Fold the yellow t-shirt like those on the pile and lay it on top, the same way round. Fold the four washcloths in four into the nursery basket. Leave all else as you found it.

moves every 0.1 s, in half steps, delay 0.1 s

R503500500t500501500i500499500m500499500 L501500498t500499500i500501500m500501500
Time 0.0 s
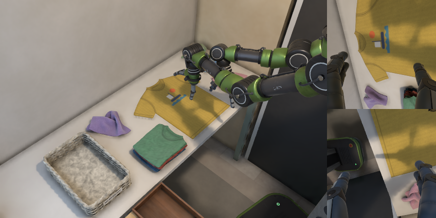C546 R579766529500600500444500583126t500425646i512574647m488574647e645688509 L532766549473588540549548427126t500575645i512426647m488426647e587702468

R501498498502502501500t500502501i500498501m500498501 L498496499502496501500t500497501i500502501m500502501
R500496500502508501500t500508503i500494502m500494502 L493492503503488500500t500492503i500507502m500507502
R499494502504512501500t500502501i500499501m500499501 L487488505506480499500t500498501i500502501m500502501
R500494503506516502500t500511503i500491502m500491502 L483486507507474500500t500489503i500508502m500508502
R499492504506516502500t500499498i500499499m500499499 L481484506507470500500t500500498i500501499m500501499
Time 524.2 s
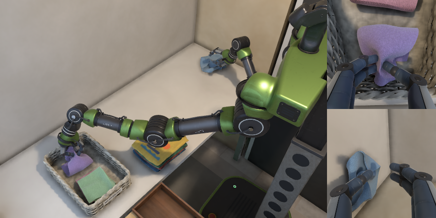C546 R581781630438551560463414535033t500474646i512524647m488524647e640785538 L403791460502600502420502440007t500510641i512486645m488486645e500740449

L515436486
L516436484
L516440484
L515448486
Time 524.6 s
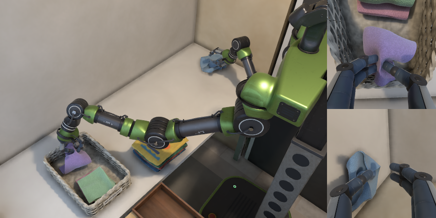C546 R581781630438551560463414535033t500474646i512524647m488524647e640785538 L405782458502600502420502440007t500510641i512486645m488486645e501741448

L512458489
L510470492
hold
L504490498
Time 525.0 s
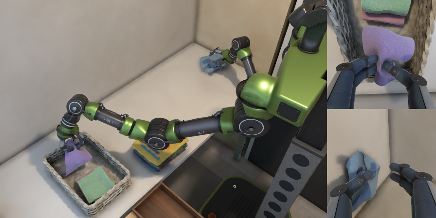C546 R581781630438551560463414535033t500474646i512524647m488524647e640785538 L407775456502600502420502441007t500510641i512486645m488486645e501742448

hold
hold
hold
hold
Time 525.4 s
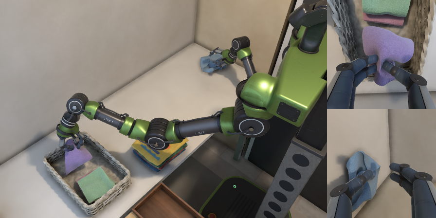C546 R581781630438551560463414535033t500474646i512524647m488524647e640785538 L407774456502600501420503440007t500510641i512486645m488486645e501742448

hold
R503496500 L503494500499498502500
R503484500e500486500 L503484500e502486501
R503470500e500470500 L503470500e502470501
R503452500e500452500 L501452498e500452500
R501438498e499444502 L501438498e497440500
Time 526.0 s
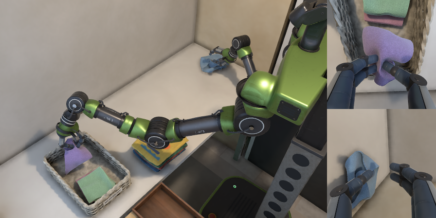C546 R581778630438551560463414535033t500474646i512524647m488524647e640784538 L407771456502600501420502440007t500510641i512486645m488486645e501740448

R501428498e498438506 L501428498e497434500
R501430498e497438505 L503430500e497434500
R502434501e498438503 L503434500e497436500
R503440500e500440500 L503438500e500438500
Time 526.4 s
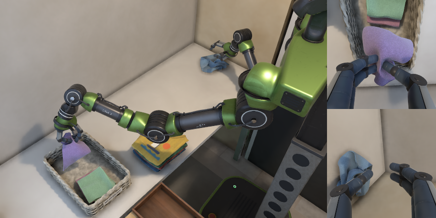C546 R581768630438551560463414535033t500474646i512524647m488524647e640775539 L407761456502600501420502440007t500510641i512486645m488486645e501731448

R503438500e499440502 L503436500e500438500
R501438498e500440500 L501438498e500438500
R501440498e500440500 L501438498e500438500
R501440498e500440500 L501440498e500438500
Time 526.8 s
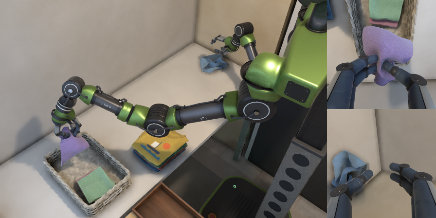C546 R581759630438551560463414535033t500474646i512524647m488524647e640766539 L407751456502600501420502440007t500510641i512486645m488486645e501722448

R503442500e501440498 L503440500e500440500
R503440500e500440500 L503440500e500438500
R503442500e501440498 L503440500e500440500
R503448500e502442497 L503448500e500442500
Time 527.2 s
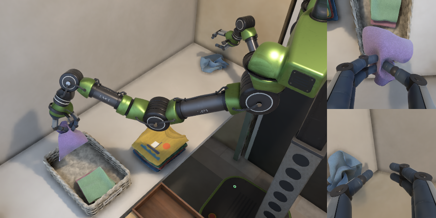C546 R581750630438551560463414535033t500474646i512524647m488524647e640756539 L407742456502600501420502440007t500510641i512486645m488486645e501713448

R501462498e503450492 L501460498e503450500
R501478498
hold
L503496500
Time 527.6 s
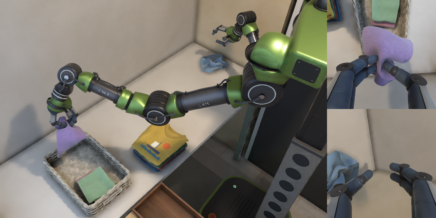C546 R581744630438551560463414535033t500474646i512524647m488524647e640748538 L407736456501600501420502440007t500510641i512486645m488486645e501705448

hold
hold
R503498500
hold
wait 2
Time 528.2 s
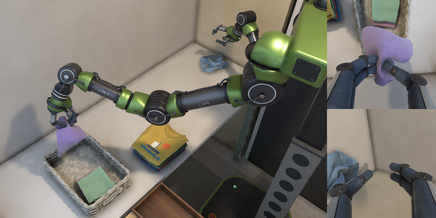C546 R581744630438551560463414535033t500474646i512524647m488524647e640748538 L407736456501600501420502440007t500510641i512486645m488486645e501704448

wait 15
L508500503
L515502510
L527504524502500501500
L539504535
L553508550
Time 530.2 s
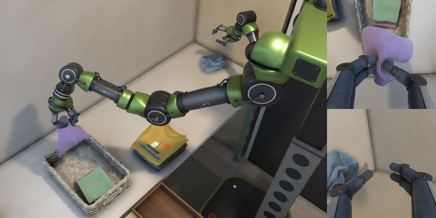C546 R581744630438551560463414535033t500474646i512524647m488524647e640748538 L409736457501600501420502440007t500510641i512486645m488486645e502706448

L568510560500498503500
L579512572502498504500
L588514579
L596516587503498502500
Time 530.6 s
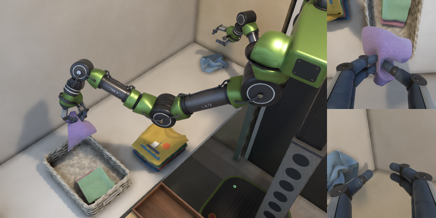C546 R581744630438551560463414535033t500474646i512524647m488524647e640748538 L417738466500600502420501439007t500510641i512486645m488486645e508713452

L602518591503498502500
L605520594505498503500
L609522596505498503500
L609522596505498503500
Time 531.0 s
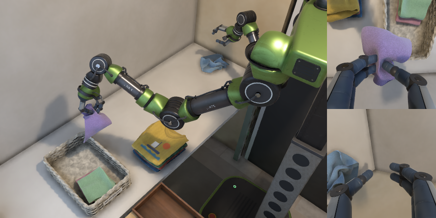C546 R581744630438551560463414535033t500474646i512524647m488524647e640748538 L432740480498600504421501439007t500510641i512486645m488486645e518722457

L609522596503498502500
L606522592503498502500
L603522587503500502500
L601524583505500503500
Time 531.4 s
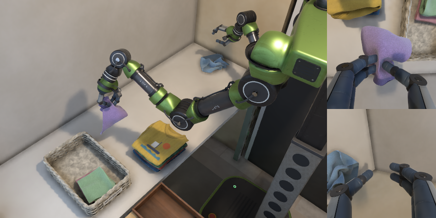C546 R581744630438551560463414535033t500474646i512524647m488524647e640748538 L448744494496600506422500438006t500510641i512486645m488486645e529729462

L598524579505500503500
L604528575505500503500
L606528575505500503500
L612532574505500503500
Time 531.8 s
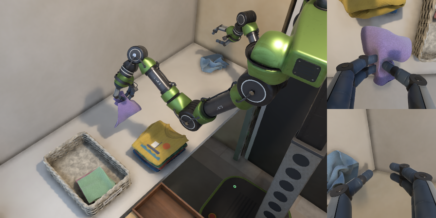C546 R581744630438551560463414535033t500474646i512524647m488524647e640748538 L462747507493599508422500438006t500510641i512486645m488486645e538733465

L616534572505500503500
L619536571507502505500
L621540568507502505500
L619540567507502505500
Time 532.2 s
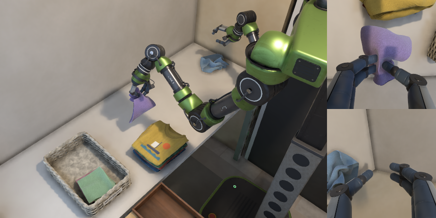C546 R581744630438551560463414535033t500474646i512524647m488524647e640748538 L479752519491599511422500438006t500510641i512486645m488486645e549738467

L619542564
L615542559505500503500
L610542555505500503500
L605542549505502503500
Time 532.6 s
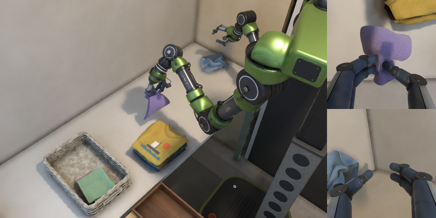C546 R581744630438551560463414535033t500474646i512524647m488524647e640748538 L497759529489598513421499439006t500510641i512486645m488486645e558741466

L600544546506502502500
L594546540506500502500
L591546537506500502500
L590548532506498502500
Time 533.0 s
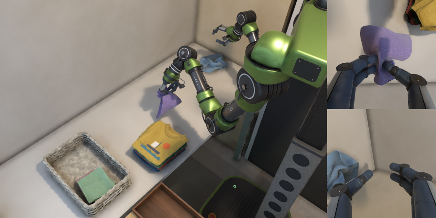C546 R581744630438551560463414535033t500474646i512524647m488524647e640748538 L512765537487598516421500439006t500510641i512486645m488486645e565743465

L588550528507498500500
L583550524
L575552521506496499500
L563550518504496498500
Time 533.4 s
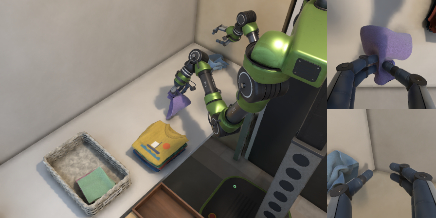C546 R581744630438551560463414535033t500474646i512524647m488524647e640748538 L526773542486597519421501438006t500510641i512486645m488486645e571744464

L550548516504494498500
L531546515501492498500
L517542514500492497500
L505540518497490498500
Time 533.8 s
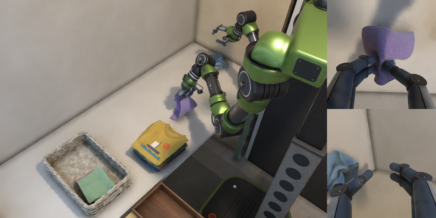C546 R581744630438551560463414535033t500474646i512524647m488524647e640748538 L534780545486597520423502436006t500510641i512486645m488486645e573745463

L496538519493488495500
L491538523491486496500
L486536524489486495500
L482534526489488495500
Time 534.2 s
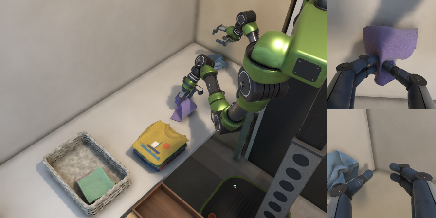C546 R581744630438551560463414535033t500474646i512524647m488524647e640748538 L534786548487598517427502432006t500509641i512486645m488486645e573743467

L480532525490490493500
L478530524490494493500
L477530523491496491500
L474530523491498491500
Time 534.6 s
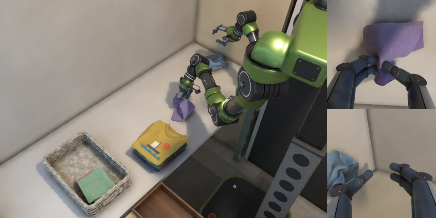C546 R581744630438551560463414535033t500474646i512524647m488524647e640748538 L531792552490599510431500428006t500509641i512486645m488486645e570739475

L470530525491500491500
L469528527491500491500
L469526527491500491500
L473524525492500490500
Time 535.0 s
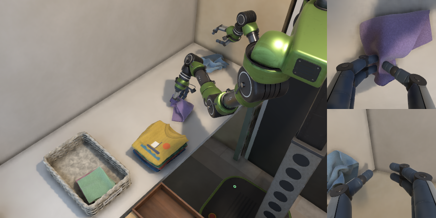C546 R581744630438551560463414535033t500474646i512524647m488524647e640748538 L527796556494600505431500428006t500509641i512486645m488486645e566733483

L475520522493500493500
L481516516495500494500
L486510512
L493506507
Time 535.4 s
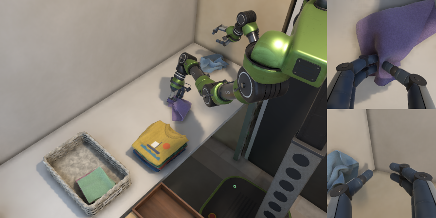C546 R581744630438551560463414535033t500474646i512524647m488524647e640748538 L523800560499600501431500428006t500509641i512486645m488486645e561726492

L496504502
hold
Lt500481490i500519491m500519491
Lt500484492i500517493m500517493
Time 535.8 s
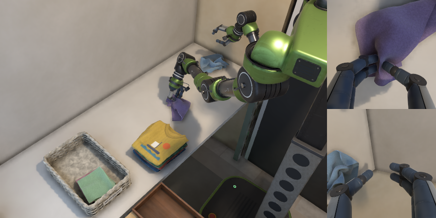C546 R581744630438551560463414535033t500474646i512524647m488524647e640748538 L522801561500600500431500428006t500509641i512486645m488486645e560723494

L498498499t500485494i500516494m500516494
Lt500490497i500512496m500511496
Lt500502501i500502499m500502499
Lt500510503i500496500m500496500
Lt500511503i500496500m500495500
L501498498t500509503i500496501m500495501
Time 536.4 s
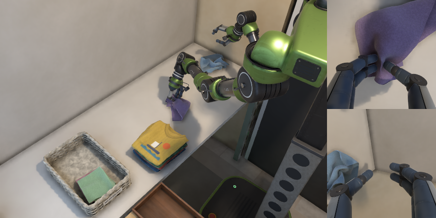C546 R581744630438551560463414535033t500474646i512524647m488524647e640748538 L522800561500600500431500428012t500514643i512484646m488484646e560723494

Lt500509502i500496501m500495501
Lm500497500
Lt500508501i500496500m500496500
L500498500
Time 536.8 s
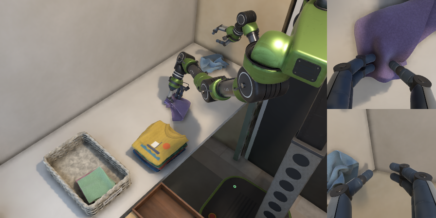C546 R581744630438551560463414535033t500474646i512524647m488524647e640748538 L522800561500600500431500428028t500524646i512479647m488479647e560723494

Lt500506500i500495500m500496500
L497498500t500504499
L498498499
L498498499t500500499i500499500
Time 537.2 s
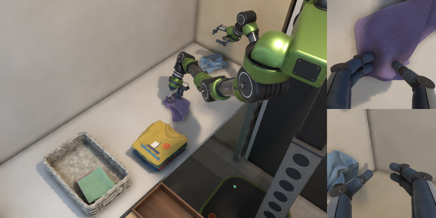C546 R581744630438551560463414535033t500474646i512524647m488524647e640748538 L522800561500600500431500428039t500531646i512475647m488475646e560723494

Li500502500m500501500
Lt500494499i500505499m500504499
Lt500490498i500508498m500507499
Lt500487497i500510497m500509498
